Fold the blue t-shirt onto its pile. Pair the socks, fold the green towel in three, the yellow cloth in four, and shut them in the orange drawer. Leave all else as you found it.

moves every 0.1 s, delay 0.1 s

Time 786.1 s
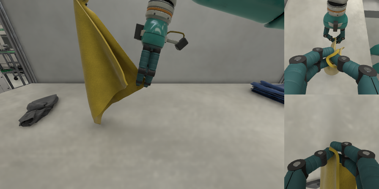C525 R498521323476597500500500400000t500496642i512506644m488507645e573488289 L463472325567574503502502400000t500506642i512496644m488492645e382456268 E500525

hold
R501502500 Lm500522489
R502502500
R502502500
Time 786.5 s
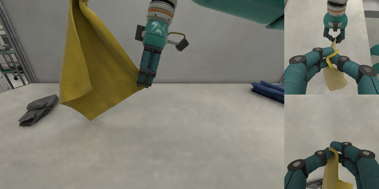C525 R498522323476597500500500400000t500496642i512506644m488507645e573488289 L463472325567574503502502400000t500506642i512496644m488492645e382456268 E500525

R502502500 Lt500476485
R501502500
hold
hold
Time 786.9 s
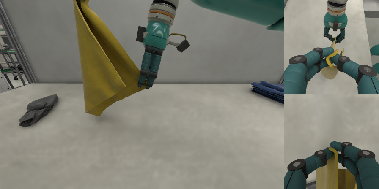C525 R499522323476597500500500400000t500496642i512506644m488507645e574489289 L463472325567574503502502400000t500506643i512496644m488492645e382456268 E500525

hold
hold
hold
hold
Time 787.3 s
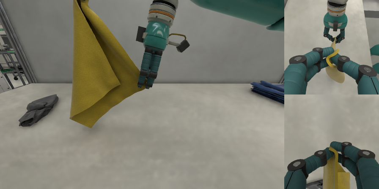C525 R499522323476597500500500400000t500496642i512506644m488507645e574489289 L463472325567574503502502400000t500506643i512496644m488492645e382456268 E500525

hold
hold
hold
hold
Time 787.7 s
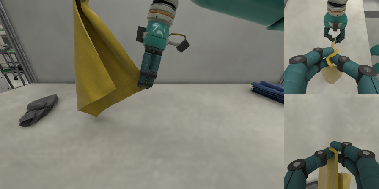C525 R499522323476597500500500400000t500496642i512506644m488507645e574489289 L463472325567574503502502400000t500506643i512496644m488492645e382456268 E500525

hold
hold
hold
hold
